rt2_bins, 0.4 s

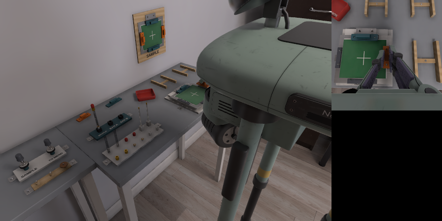R 528 -316 76, 58 4 -81, 6 -100 -1, 11. Base. Camera -14 483 567, 58 -57 -58, -71 -70 -3

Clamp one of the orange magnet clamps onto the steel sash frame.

0 128 126 125 127 129 127 254 128 128 128
